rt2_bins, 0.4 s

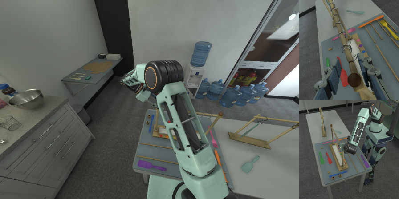R 489 153 1106, 0 -79 -61, -98 11 -13, 37. Base. Camera 2 150 1598, 73 13 -67, 17 -98 0

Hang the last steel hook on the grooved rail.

0 128 136 137 128 128 128 187 128 128 128
